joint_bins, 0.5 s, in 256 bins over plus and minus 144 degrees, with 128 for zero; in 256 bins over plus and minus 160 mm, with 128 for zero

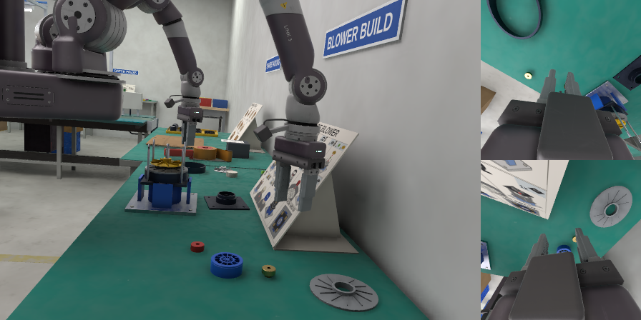R joints 37 43 24 88 -1 25 -40, 393 -438 124, -1 0 -100, 6 -100 0, 56. L joints 1 37 31 84 0 27 0, 475 197 138, 0 0 -100, 3 -100 0, 22. Torso joints 808. Base. Camera -104 -947 326, 57 80 -18, 82 -56 9

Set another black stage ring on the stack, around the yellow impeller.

131 132 126 123 128 131 127 151 129 131 126 124 128 130 126 61 128 129 126 129
